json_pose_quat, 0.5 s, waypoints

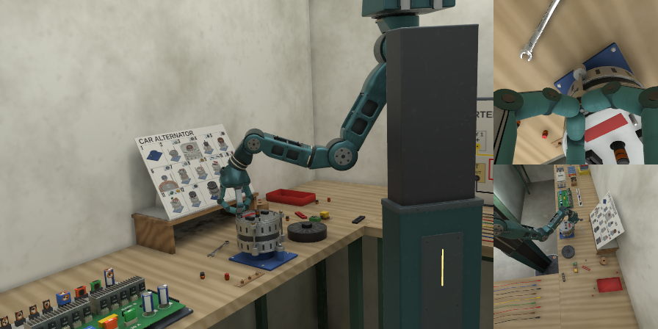R 193 480 130, -1 1 -100, -45 -90 0, 5, tips 0 -5 135, 13 8 136, -10 6 134. Base. Camera -1273 674 552, 97 -16 -18, -17 -98 -6
{"arm": {"position": [0.193, 0.480, 0.130], "rotation": [0.002, -0.973, 0.229, 0.003], "gripper": 0.005, "thumb": [0.000, -0.005, 0.135], "index": [0.013, 0.008, 0.136], "middle": [-0.010, 0.006, 0.134]}, "base": [0.000, 0.000, 0.000]}

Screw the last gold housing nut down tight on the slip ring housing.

{"arm": {"position": [0.195, 0.478, 0.127], "rotation": [-0.001, -0.898, 0.440, 0.000], "gripper": 0.015, "thumb": [0.000, 0.014, 0.116], "index": [-0.015, -0.008, 0.105], "middle": [0.016, -0.009, 0.106]}}
